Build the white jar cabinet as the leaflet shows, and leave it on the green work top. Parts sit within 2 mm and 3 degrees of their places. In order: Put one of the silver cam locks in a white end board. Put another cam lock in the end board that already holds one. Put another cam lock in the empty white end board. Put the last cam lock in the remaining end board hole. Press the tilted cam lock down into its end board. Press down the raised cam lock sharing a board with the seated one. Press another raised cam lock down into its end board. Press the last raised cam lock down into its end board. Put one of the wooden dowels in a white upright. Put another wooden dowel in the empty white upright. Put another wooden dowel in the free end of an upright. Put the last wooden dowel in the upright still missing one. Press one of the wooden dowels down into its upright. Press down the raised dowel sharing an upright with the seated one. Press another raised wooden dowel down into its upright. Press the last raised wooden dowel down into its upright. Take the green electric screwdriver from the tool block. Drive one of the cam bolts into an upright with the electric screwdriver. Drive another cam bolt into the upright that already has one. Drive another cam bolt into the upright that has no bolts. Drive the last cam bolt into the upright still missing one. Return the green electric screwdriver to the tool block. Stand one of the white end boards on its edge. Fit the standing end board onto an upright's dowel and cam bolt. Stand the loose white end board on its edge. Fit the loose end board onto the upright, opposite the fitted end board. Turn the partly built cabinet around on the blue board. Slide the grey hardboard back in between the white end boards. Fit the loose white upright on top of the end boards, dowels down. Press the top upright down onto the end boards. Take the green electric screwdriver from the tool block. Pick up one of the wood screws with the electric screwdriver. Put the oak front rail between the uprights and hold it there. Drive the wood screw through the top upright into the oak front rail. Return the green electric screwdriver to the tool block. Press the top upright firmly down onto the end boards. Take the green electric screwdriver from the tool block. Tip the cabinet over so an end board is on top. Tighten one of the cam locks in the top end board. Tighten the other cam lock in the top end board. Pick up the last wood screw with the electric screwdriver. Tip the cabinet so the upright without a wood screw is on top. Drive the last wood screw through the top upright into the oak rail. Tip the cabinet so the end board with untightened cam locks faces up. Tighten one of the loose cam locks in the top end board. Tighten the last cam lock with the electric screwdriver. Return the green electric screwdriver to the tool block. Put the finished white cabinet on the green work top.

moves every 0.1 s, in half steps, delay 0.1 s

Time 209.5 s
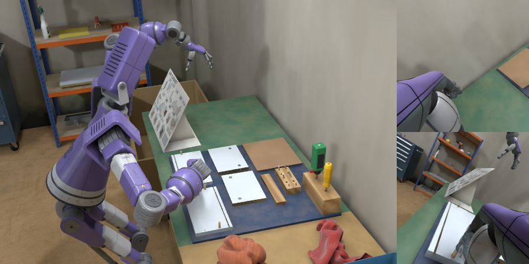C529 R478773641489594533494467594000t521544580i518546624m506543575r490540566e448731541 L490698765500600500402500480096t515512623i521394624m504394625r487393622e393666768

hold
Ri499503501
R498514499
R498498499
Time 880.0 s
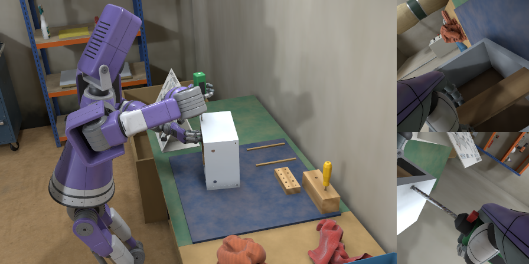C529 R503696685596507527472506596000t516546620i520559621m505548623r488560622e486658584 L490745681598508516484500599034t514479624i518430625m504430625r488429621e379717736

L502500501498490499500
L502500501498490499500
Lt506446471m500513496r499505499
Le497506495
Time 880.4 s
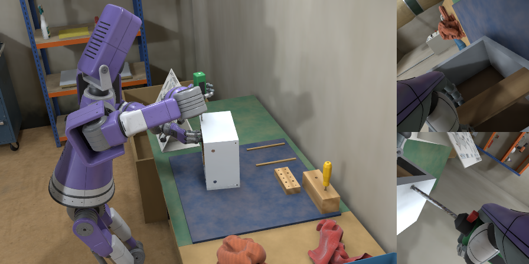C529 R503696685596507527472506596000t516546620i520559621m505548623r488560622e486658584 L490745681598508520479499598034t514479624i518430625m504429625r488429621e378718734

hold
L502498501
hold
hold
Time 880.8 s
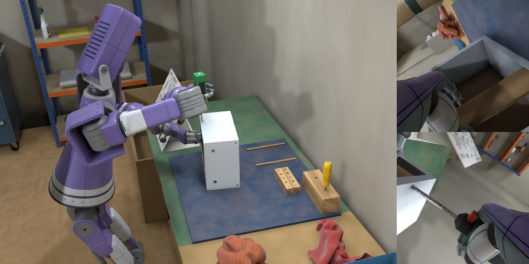C529 R503696685596507527472506596000t516546620i520559621m505548623r488560622e486658584 L490745681597508521479499598034t514479624i518430625m503429625r486429621e378719734

hold
Rr500499499
hold
R498506499 L502498501498496499500
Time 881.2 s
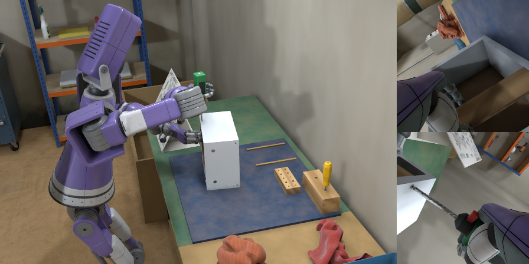C529 R503696684596507527472506596000t516546620i520559621m505548623r488560622e486657584 L490745681597508521479499598034t514479624i518430625m503429625r486429621e378719734

R498508499r501497499 L502498501498494499500
R500510500
R500512500
R498514499t505535476i500494498r500502501
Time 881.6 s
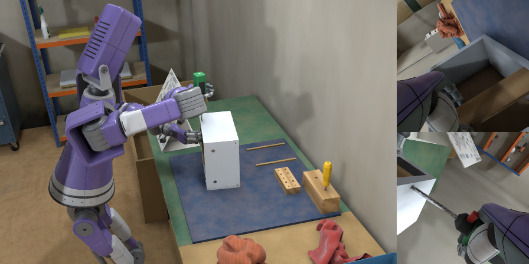C529 R503696685596507528472506596000t516546619i520559621m505548623r488557620e486658584 L490745681597508523477500597034t514479624i518430625m503429625r486429621e378719734

R498516499
R500516497
R500518497
R498520499t506535477i500495499r499498499
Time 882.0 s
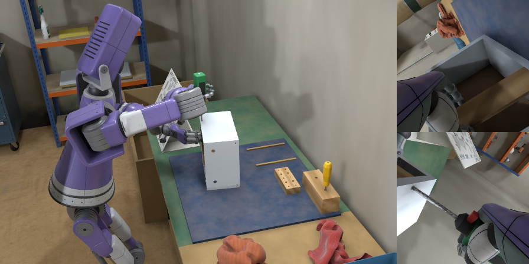C529 R503696684596507528471506596000t516546619i520559621m505548623r488559621e486658584 L490745681597508522478499597034t514479624i518430625m503429625r486429621e378719734

R498522499
R498524499
R498526499 Lt505446471i502530489m501513497
R498526499r500501500
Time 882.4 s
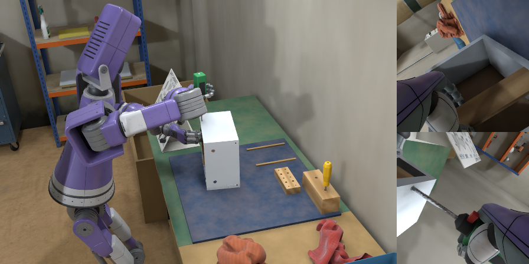C529 R504697685596508528472505596000t516546619i520559621m505548623r487557620e486659584 L490745681597508522478499597034t514479624i518430625m503429625r486429621e378719734

hold
Li505531488
Rr501498500
hold
hold
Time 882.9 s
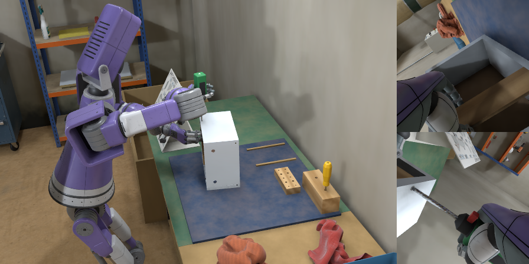C529 R504697685595508529471505596000t515546619i520559621m505548623r488557620e486659583 L490745681597508522478499597034t513479624i515430624m503429625r486429621e378719734

Rr499503501
Rr499505501
hold
Rr500499499
Rr501493498
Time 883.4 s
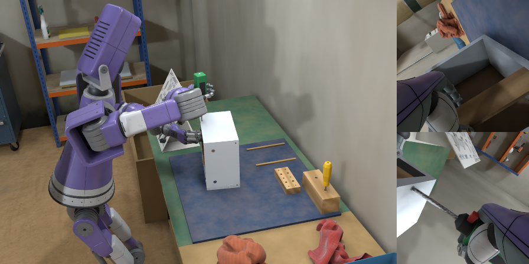C529 R504697685595508529471505596000t515546619i520559621m505548623r487561621e486659583 L490745681597508522478500597034t514479624i516430624m503429625r486429621e378719734

hold
Rr500497499
Rr499505502
R497528497
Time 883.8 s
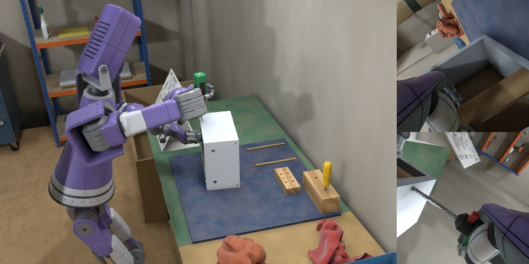C529 R504697685595508529471505596000t515546619i520559621m505548623r488555619e486659583 L490745681597508522478500597034t514479624i516430624m503429625r486429621e378719734

R498530499
Rr501500500
hold
R497530497
Rr500498499
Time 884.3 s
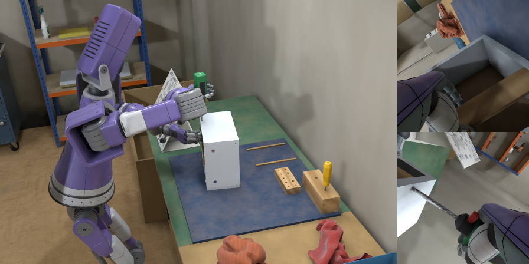C529 R504697685595509529471505596000t515546619i520559621m505548623r488559621e486659583 L490745681597508522478500597034t514479624i516430624m503429625r486429621e378719734

hold
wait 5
R496522499
R496516499
R497508500
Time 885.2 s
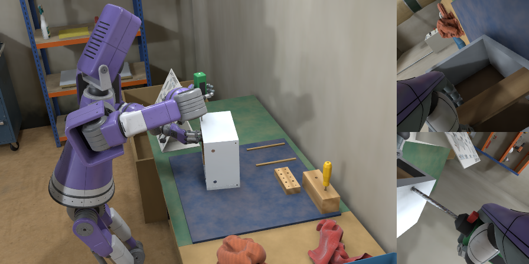C529 R504697685595509528471505596000t515546619i520559621m505548623r488558620e486659583 L490745681597508522478500597034t514479624i516430624m503429625r486429621e378719734

R498500499e497494513
R497494497
R496488499
R497480500 L502500501500498500500
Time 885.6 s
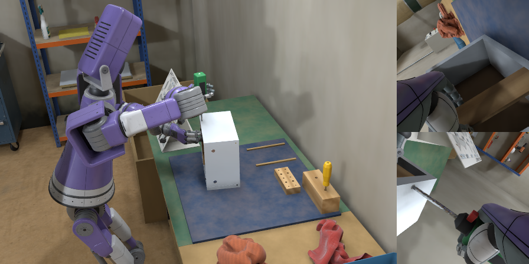C529 R504696684596507527472507596000t517546619i520559621m505548623r488558620e486657584 L490745681597508522478500597034t513478624i516430624m503429625r486429621e378719734

R497476500 L500500503500500500500
R499470502 L499502502499502502500
R500468500 L497502500497502500500t502456481i504526491m500511497r500503500
R500476500 L499502502t500484496i502508498m500504499r500501500
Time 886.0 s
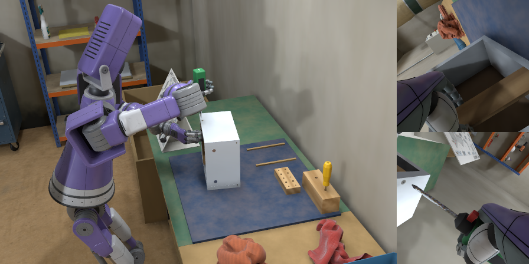C529 R503691684596506527473506596000t517546619i521559621m505548623r488558620e485655584 L490745681598508521479500598034t513478624i516430624m503429625r486429621e378719734

L497502503500500500500t500501500i499500500m500499500r500499500
Lt500501500i499499500
Lt499502500i498499500m500498500r500498500
Lt499502500i499498500m500498500r500498500
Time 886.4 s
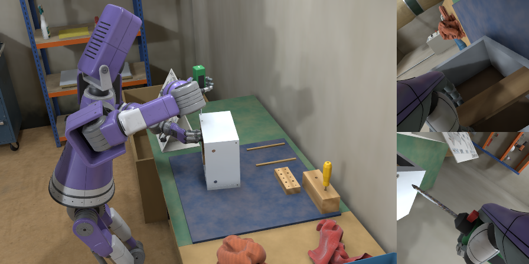C529 R503689684596506527473506596000t517546619i521559621m505548623r488558620e485653583 L490744681598507520480500598038t514481624i516427625m503427625r486427622e377720733

Lt500506500i500495500m500495500r500494500
Lt501509500i501488500m501491500r501490500
Lt501506500i504491501m501494500r501492500
Lt501502500i503496501m501498500r501497500
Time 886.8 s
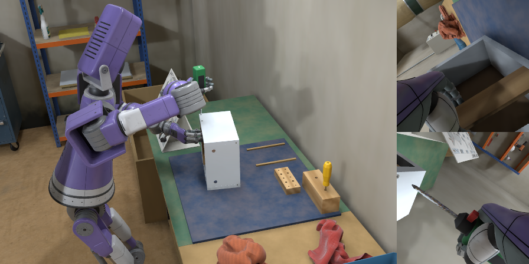C529 R503689684596506527473506596000t517546619i521559621m505548623r488558620e485653583 L490745682598508520480500598052t514487624i516419625m503420626r487420622e377720733

Li504502500r501501500
Lt501499500
hold
Rt503535477r500499500 Lt500499500
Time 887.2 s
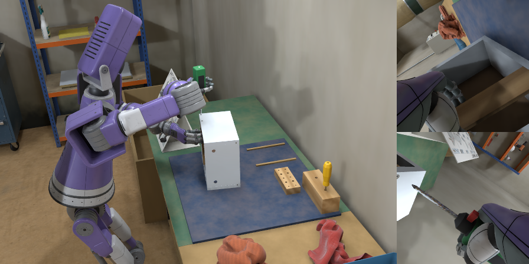C529 R503689684596506527473506596000t517546619i521559621m505548623r488558620e485653583 L490745682598508520480500598053t515488624i521420625m504419626r488419622e377720733

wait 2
Rr500502501 L498500499
L490500497
L478498495
L471498494
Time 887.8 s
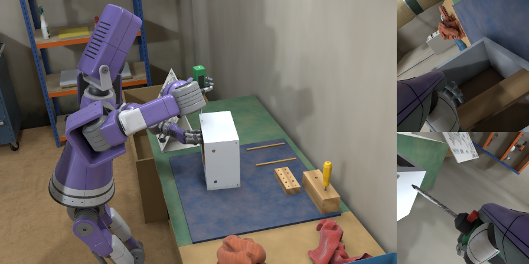C529 R503689684596506527473506596000t517546619i521559621m505548623r488558621e485653583 L489745681598508520480500598052t515487624i521420625m504419626r488419622e377720733

L468498495
L471498494
L477498494
L485498496
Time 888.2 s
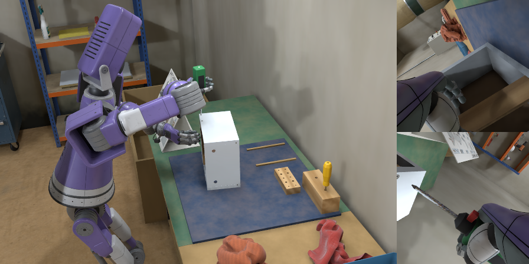C529 R503689684596506527473506596000t517546619i521559621m505548623r488559621e485653583 L483744680598508520480500598052t515487624i521420625m504419626r488419622e373716734

hold
Rt502535477r500499499
hold
R501496498 L498502496t500497500i500503500m500503500r500503500
R502474494m500488494r500497499e492476491 L494506479500502497500t500495500m500502500
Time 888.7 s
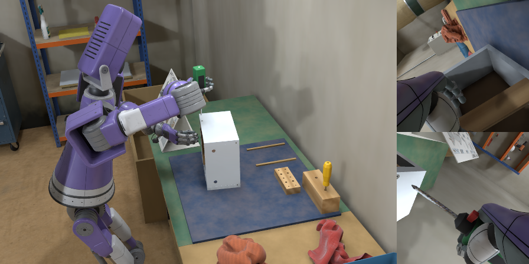C529 R503689684596506527473506596000t517546619i521559621m505548623r488558621e485653583 L481744680598508520480500598052t515487624i521420625m504419626r488419622e372715735

R506450487500502500500e487460481 L490510456501504493500t501483498i500509499m500505499
R511432468e482450459 L486516432502504488500t500497500i500502500m500502500
R519430448499504502500r500503501 L486522413503506487500t500503500i500499500m500501500
R530442429500506500500 L492522408501506486500m500499500
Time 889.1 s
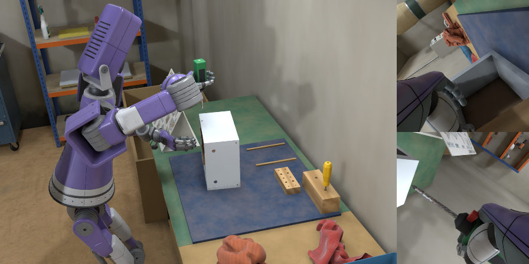C529 R505678680597506526474507596000t517546619i521559621m505548623r488556620e483646578 L479747669598502518482500598038t515477624i521425625m504424625r488422622e371722730

R537468414500508500500 L501520410501508486500
R542488405500510500500r500497499e484496409 L512522416503508487500
R542494405500510500500e482506408 L518520422502506488500
R541498407500510500500e480512408 L523518425502506488500
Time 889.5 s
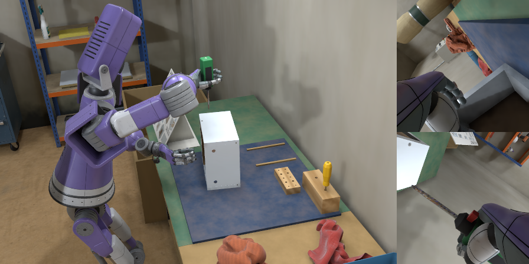C529 R513672661598505520480507598000t516546619i521559621m505548623r488557620e479642560 L480751651599491513487500599046t515484624i521423625m504423625r488422622e374735718

R539500405500508500500t502535477r500502501e473514410 L526518428502506488500
R539498405500508500500r500505501e467516411 L527514439502506491500
R542500405500510503500e465522417 L521512455502504494500
R542500405500510500500r500499499e461524421 L512506476
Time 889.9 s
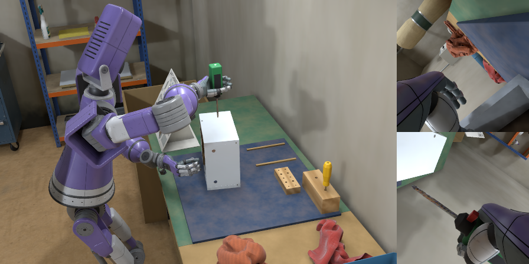C529 R520672644599505515485507599000t516546619i521559621m505548623r488558621e474646541 L485753638598484510490500599046t515484624i521423625m504423625r488422622e383744708

R539498405500510500500r501493497e457526426
R538500407500510500500e455526429 L500500500500502500500
R537500411500508500500r500497499e454524439
R533498426500506500500r499502502e462520455
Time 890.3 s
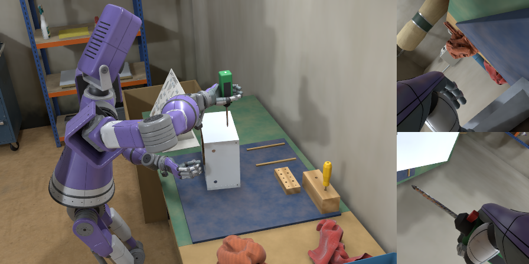C529 R530672621600504507493507600000t516546619i521559621m505548623r489554618e465652525 L486754634598483508491500600046t515484624i521423625m504423625r488422622e385745707

R524498445499506502500e473516470
R513500472500504503500i500494498r500505502e486504486
R504500493r500506502e495500496
Rr500504501e498496499
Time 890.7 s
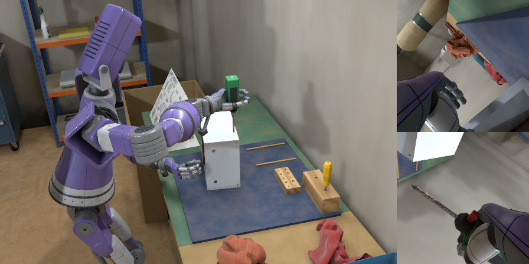C529 R534672611600504504495507600000t516546619i521559621m505548623r488558621e459655517 L486754634598483508492500600046t515484624i521423625m504423625r488422622e386745707

Ri500495499r500496498
Rr501492497
L502500501
R500500500500500500500r500500501 L513498503
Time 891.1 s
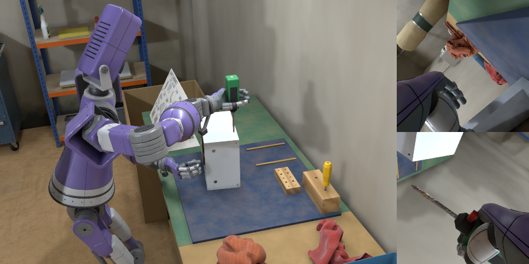C529 R534672611600505504496506600000t516546619i521559621m505548623r488555619e459655517 L486754634598483508492500600046t515484624i521423625m504423625r488422622e386745707

Ri499494498r499507503 L527496504
Rr499509503 L542494506
Rr500505501 L549490507
Ri500495499r500497498 L553490505
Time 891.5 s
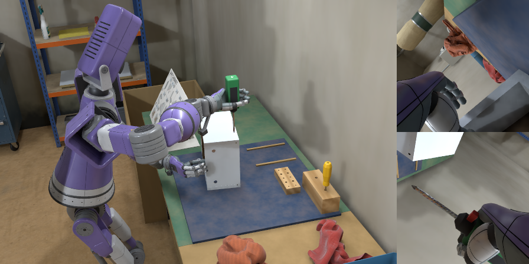C529 R534672611600504504496507600000t516546619i520559621m505548623r488560622e459655517 L491754635598483508492500600046t515484624i521423625m504423625r488422622e389746707

Rt502535477r501490496 L553490505
L546492504
Ri500494498r500497499 L536494504
Rr499507503 L522496502
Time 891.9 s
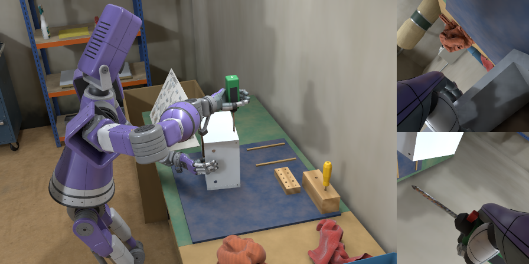C529 R534672611600504504496507600000t516546619i520559621m505548623r489553618e459655517 L503751636598482508492500600046t515484624i521423625m504423625r488422622e397746705

Rr499509504 L507498501
Rr500505502
Ri500495499r500497499 Lt500497500i500502500m500503500r500503500
Rr501494498 Lt500494500i500504500m500505500r500505500
